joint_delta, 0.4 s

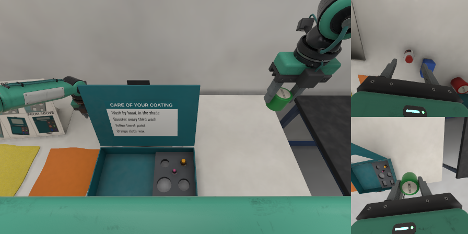R joints 131 62 -118 130 -70 85 -117, 421 -273 465, 0 0 -100, 0 -100 0, 47. L joints 77 49 -111 73 91 -58 26, 632 422 92, 0 -1 -100, 1 -100 1, 70. Torso joints 809. Base. Head 0 54. Camera 128 0 789, 58 0 -82, 0 -100 0

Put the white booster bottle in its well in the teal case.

R499500499501499499500492 L459467490444512543481500 T501 B500500500
